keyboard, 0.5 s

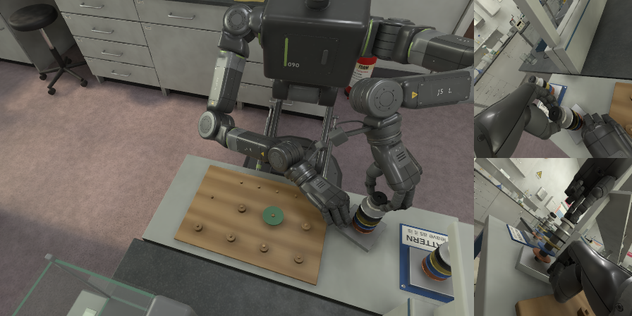R 230 689 326, 38 77 -51, 47 -63 -62, 0, tips 21 44 80, 17 47 124, 6 43 74, -10 40 66, -22 39 60. L 274 561 323, 0 100 0, -53 0 85, 25, tips 15 -26 124, 24 -66 125, 6 -67 125, -10 -40 64, -21 -39 57. Base. Camera 1513, -4 78 62, 100 5 0

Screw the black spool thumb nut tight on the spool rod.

L> d1 f1 e43 x15 ring 0 0 -4 little 0 0 -2
